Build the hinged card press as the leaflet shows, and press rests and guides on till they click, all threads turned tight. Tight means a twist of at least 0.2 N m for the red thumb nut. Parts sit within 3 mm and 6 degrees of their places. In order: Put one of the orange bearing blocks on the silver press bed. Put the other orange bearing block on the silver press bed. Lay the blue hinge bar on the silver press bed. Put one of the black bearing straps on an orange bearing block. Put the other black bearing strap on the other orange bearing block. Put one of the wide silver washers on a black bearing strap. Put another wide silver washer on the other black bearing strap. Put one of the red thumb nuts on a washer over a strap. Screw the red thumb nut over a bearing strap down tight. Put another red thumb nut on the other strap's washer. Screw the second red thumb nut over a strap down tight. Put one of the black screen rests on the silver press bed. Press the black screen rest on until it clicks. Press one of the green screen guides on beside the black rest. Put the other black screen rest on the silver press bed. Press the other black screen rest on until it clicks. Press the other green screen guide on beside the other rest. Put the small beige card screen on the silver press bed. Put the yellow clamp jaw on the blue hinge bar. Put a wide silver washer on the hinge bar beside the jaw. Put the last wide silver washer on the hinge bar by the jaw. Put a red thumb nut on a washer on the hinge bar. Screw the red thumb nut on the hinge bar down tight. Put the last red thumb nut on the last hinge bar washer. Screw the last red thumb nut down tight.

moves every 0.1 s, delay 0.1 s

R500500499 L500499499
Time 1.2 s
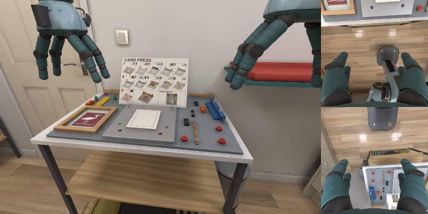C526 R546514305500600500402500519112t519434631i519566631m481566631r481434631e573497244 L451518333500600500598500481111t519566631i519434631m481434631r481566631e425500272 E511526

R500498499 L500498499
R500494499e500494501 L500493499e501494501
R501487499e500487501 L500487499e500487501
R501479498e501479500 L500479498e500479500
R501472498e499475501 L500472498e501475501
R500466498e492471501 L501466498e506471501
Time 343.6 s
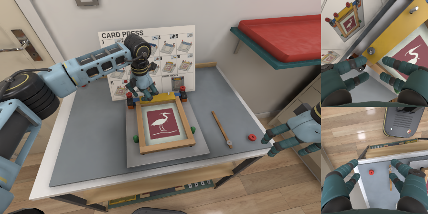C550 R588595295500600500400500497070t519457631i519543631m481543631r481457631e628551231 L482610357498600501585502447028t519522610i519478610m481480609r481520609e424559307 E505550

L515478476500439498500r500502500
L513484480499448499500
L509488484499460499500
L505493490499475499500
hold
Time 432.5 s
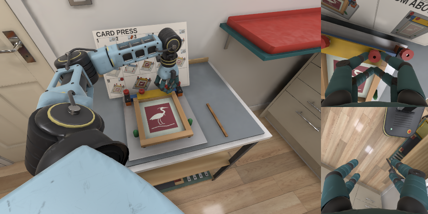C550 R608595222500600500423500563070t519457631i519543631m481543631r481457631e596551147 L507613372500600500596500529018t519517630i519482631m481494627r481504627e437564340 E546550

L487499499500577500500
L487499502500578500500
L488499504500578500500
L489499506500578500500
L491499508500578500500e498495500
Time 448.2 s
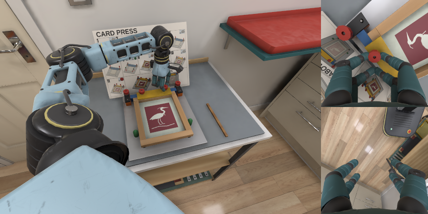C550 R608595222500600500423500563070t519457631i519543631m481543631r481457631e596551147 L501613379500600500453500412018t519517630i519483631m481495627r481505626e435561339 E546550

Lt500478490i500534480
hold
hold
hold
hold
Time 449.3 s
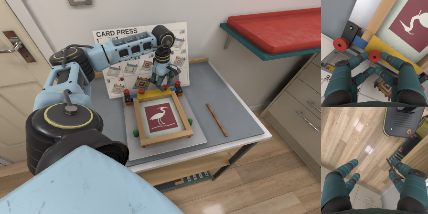C550 R608595222500600500423500563070t519457631i519543631m481543631r481457631e596551147 L502613380500600500436500423023t519520630i519480631m481493627r481507627e437562340 E546550

L497499488500428500500i500495499m500487503r500513503
L499499487500424500500t500501500i500498500m500489503r500512503
L501499487500423500500m500493502r500508502
L503499487500423500500t500499501m500496502r500505502
L505499489500423500500m500497501
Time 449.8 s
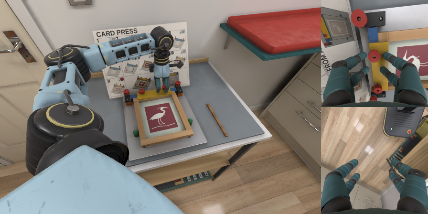C550 R608595222500600500423500563070t519457631i519543631m481543631r481457631e596551147 L501613375500600500534500406033t519525630i519475631m481478630r481522630e434561339 E546550

L508500490500422500500
L510500492500422500500
L511500495501422500500
L512499497501422500500
L512499500500423500500
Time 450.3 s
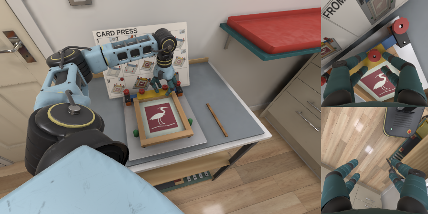C550 R608595222500600500423500563070t519457631i519543631m481543631r481457631e596551147 L505613372500600500599500483032t519524631i519475631m481476631r481524631e436563340 E546550

L511499502500422500500e512504504
L510500505500423500500
L509499507500422500500
L508499509500423500500
L505499510501422500500
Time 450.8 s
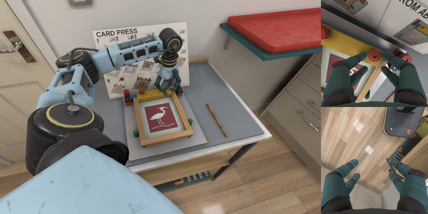C550 R608595222500600500423500563070t519457631i519543631m481543631r481457631e596551147 L509613374500600500563500578032t519524631i519475631m481476631r481524631e441565341 E546550

L503500511501423500500
L499500512501422500500
L497500511500423500500
L495499511500422500500
L493499509500423500500
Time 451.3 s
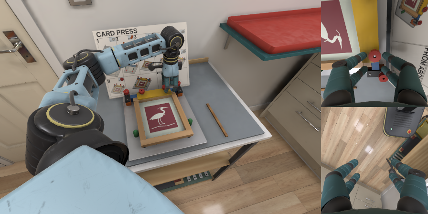C550 R608595222500600500423500563070t519457631i519543631m481543631r481457631e596551147 L510613378500600500474500596032t519524631i519475631m481476631r481524631e443566342 E546550

L490499508501422500500
L489499506501423500500
L487500504500422500500
L488500501500426499500
L491500499500446499500
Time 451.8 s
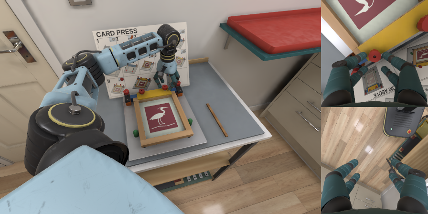C550 R608595222500600500423500563070t519457631i519543631m481543631r481457631e596551147 L507613381500600500403500525032t519524631i519475631m481476631r481524631e442567341 E546550

L495499499500469500500
hold
hold
hold
hold
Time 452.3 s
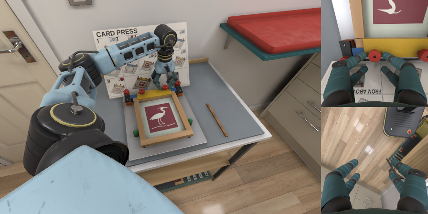C550 R608595222500600500423500563070t519457631i519543631m481543631r481457631e596551147 L505613381500600500403500477032t519524631i519475631m481476631r481524631e440567341 E546550

L500500499500503500500t500493500i500506500m500506500r500494500
L500500499500508500500t500495499i500505499m500505499r500495499
L503500499500521500500t500485495i500522492m500522492r500478492
L505499499500535500500t500499500i500505500m500505500r500495500
L508499499500552500500i500498501m500501502r500498502
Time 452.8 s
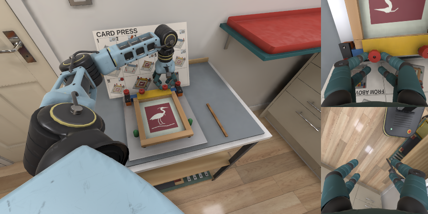C550 R608595222500600500423500563070t519457631i519543631m481543631r481457631e596551147 L505613381500600500400500495021t519519631i519481630m481490628r481510628e441567341 E546550

L509499497500564500500t499495499i500506499m500500501r500499501
L510500494500572500500t499481492i500527488m500522489r500478489
L510500492500576500500t500471484i500542473m500537473r500463473
L508499490500577499500t500468481i500545466m500535470r500465470
L507499489500577500500t500468481i500545466m500534472r500466472
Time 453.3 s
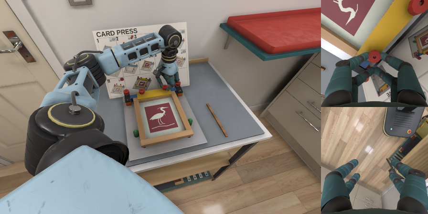C550 R608595222500600500423500563070t519457631i519543631m481543631r481457631e596551147 L509613380500600500429500571018t519517630i519483631m481495627r481505627e443567341 E546550

L504499487500577500500i500545465m500533472
L502499487500578500500
L499499486500578500500
L496499487500578500500
L494499488500577500500
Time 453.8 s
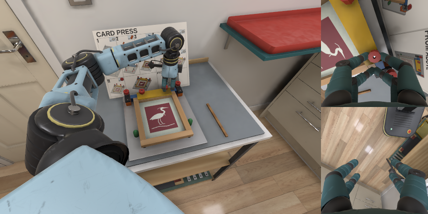C550 R608595222500600500423500563070t519457631i519543631m481543631r481457631e596551147 L510613375500600500526500596017t519517630i519483630m481495626r481505627e442566341 E546550

L492499489500577500500
L490499491500577500500
L488499493500578500500
L487499496500578500500
L487499498500578500500
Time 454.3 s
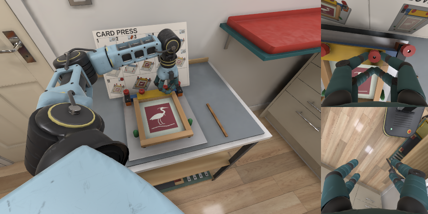C550 R608595222500600500423500563070t519457631i519543631m481543631r481457631e596551146 L507613372500600500597500525017t519517630i519483630m481495626r481505627e438564340 E546550

L487499501500577500500
L488499503500576500500
L490499504500567500500
L492499505500558500500
L493499505500550500500
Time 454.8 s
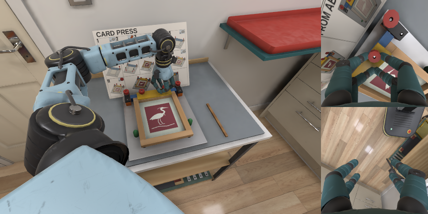C550 R608595222500600500423500563070t519457631i519543631m481543631r481457631e596551147 L502613373500600500573500432017t519517630i519483630m481495626r481505627e434562339 E546550

L495498505500546500500
L496498506500545500500e501497501
L497499506500544500500e503497502
L498499506500544500500
L498499506500544500500
